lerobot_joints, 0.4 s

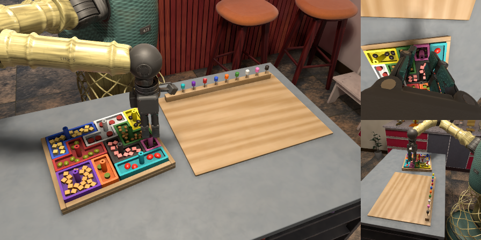R joints 130 66 53 117 -77 -83 -4, 629 -367 108, 0 1 -100, 76 -65 0, 32. Torso joints 558. Base. Camera 1127 -778 748, -49 53 -69, 73 69 2
{"j1.pos": 129.6, "j2.pos": 65.8, "j3.pos": 52.7, "j4.pos": 117.4, "j5.pos": -76.5, "j6.pos": -82.5, "j7.pos": -3.6, "grip.pos": 29, "t1.pos": 557.8, "forward.pos": 0.0, "left.pos": 0.0, "turn_left.pos": 0.0}

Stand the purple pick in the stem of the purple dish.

{"j1.pos": 130.4, "j2.pos": 60.1, "j3.pos": 54.1, "j4.pos": 121.4, "j5.pos": -73.7, "j6.pos": -80.3, "j7.pos": 17.4, "grip.pos": 29, "t1.pos": 558.8, "forward.pos": 0.1, "left.pos": 0.0, "turn_left.pos": 0.0}
